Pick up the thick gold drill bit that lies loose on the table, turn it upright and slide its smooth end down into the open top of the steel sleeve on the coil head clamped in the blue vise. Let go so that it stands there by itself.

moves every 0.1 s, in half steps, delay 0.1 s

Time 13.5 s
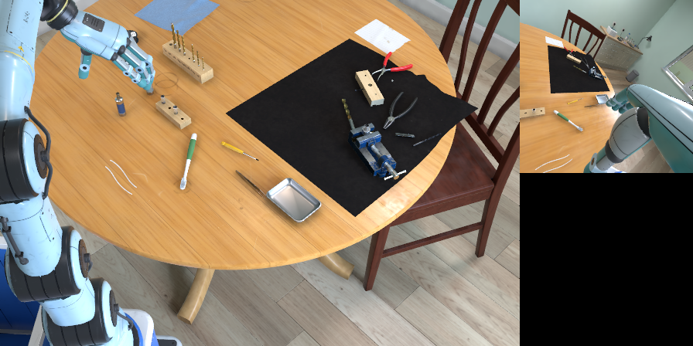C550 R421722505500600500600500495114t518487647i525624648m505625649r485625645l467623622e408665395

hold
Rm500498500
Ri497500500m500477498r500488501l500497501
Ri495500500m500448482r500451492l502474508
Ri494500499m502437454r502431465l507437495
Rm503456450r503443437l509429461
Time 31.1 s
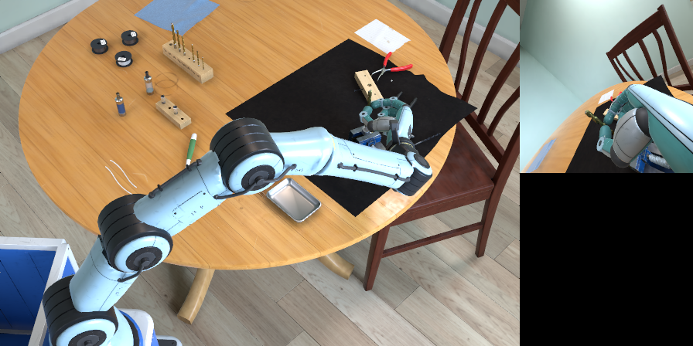C550 R563776535436526573575500566000t522543628i522567630m508554575r488552567l474550561e491710436

Rt500493500i499507500m500499507r500499505l500499503
Rt500492500i499508499m499500507r500498507l501498506
Rt499495500i499505500m499500507r500500505
Rt499498500m500499506r500500502l500500504
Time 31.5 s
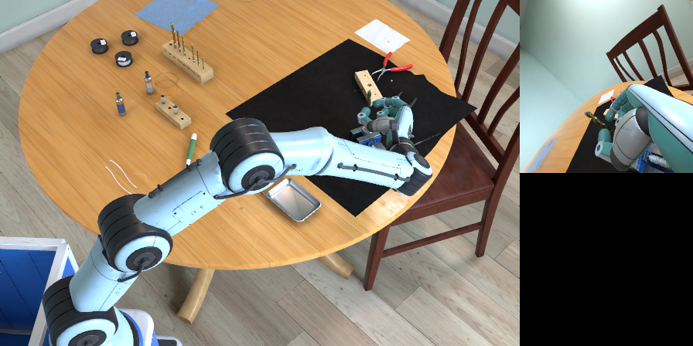C550 R563776535436526573575500566011t521536628i521575629m507553582r488549573l474548566e491710436

R501498497m500500503r500500502l500500502
R510494486m500500502r500500502l500500502
R521488474
R533478460r500499502l501500501
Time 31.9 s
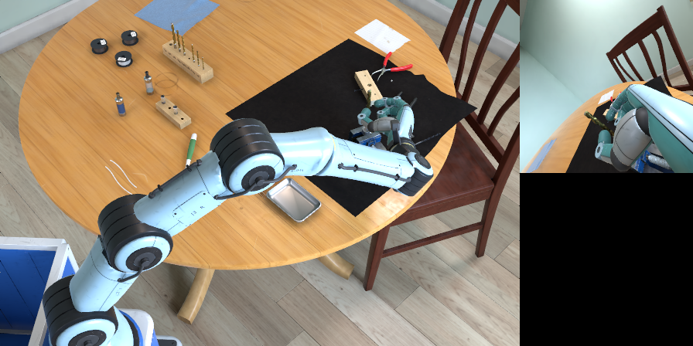C550 R564776534436526573575500566012t520535628i521577630m507552587r488550576l474548569e491710436

R543464449m500500501l501499501
R553444437
R558428431r500499501l500499501
R552422438
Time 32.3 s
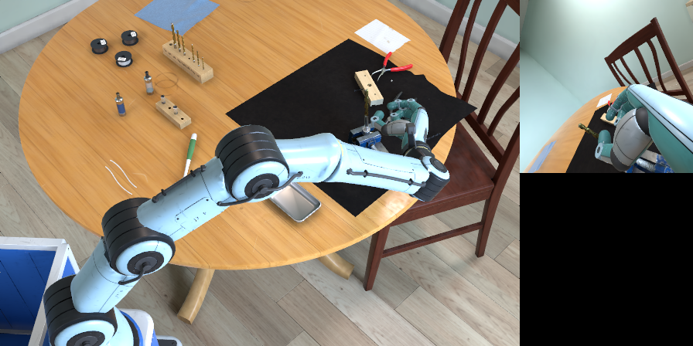C550 R571769526436526573575500566012t520535628i521577630m507552588r488548578l475547570e493710432

R541430451
R524452469
R512476486
hold
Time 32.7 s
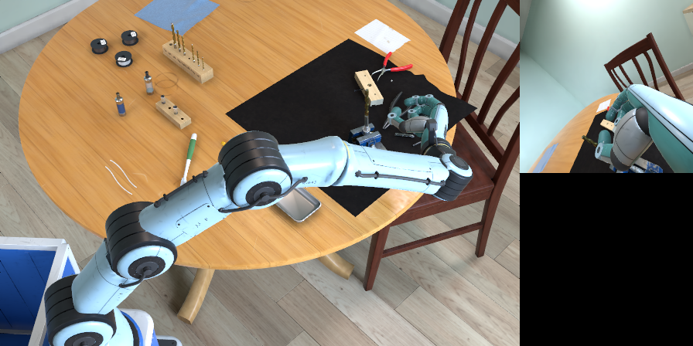C550 R577759518436526573575500566012t520535628i521577630m507552588r488548578l474546571e495709427

hold
hold
hold
hold
hold
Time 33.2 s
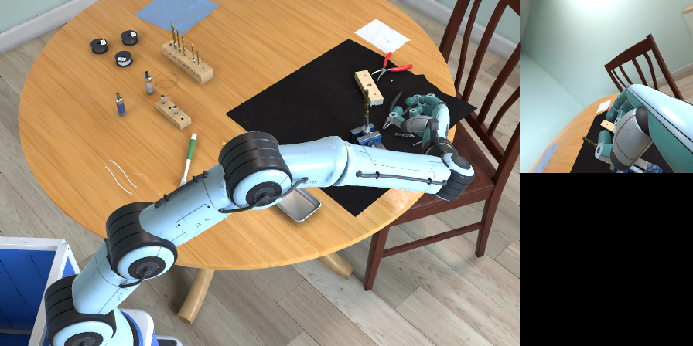C550 R578759518436526573575500566012t520535628i521577630m507552588r488548578l474546571e495709427

hold
hold
hold
hold
hold
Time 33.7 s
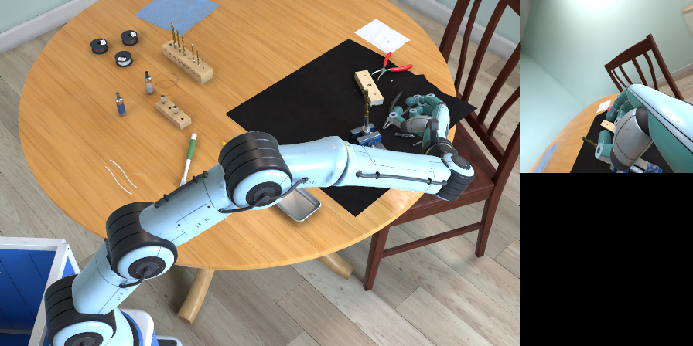C550 R578759518436526573575500566012t520535628i521577630m507552588r488548578l474546571e495709427

hold
hold
hold
hold
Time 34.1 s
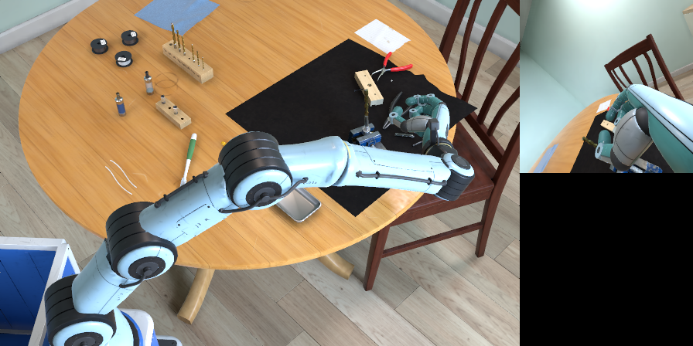C550 R578759518436526573575500566012t520535628i521577630m507552588r488548578l474546571e495709427

hold
hold
hold
hold
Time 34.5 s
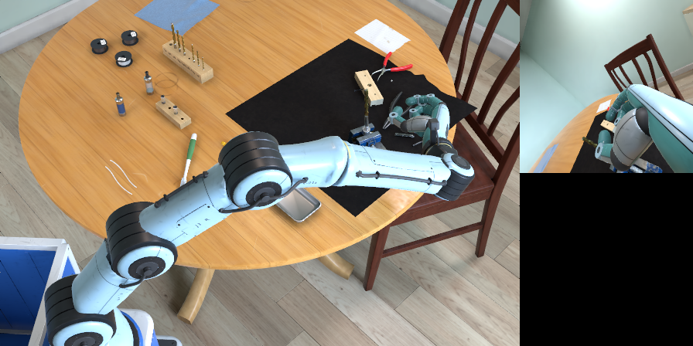C550 R578759518436526573575500566012t520535628i521577630m507552588r488548578l474546571e495709427

done
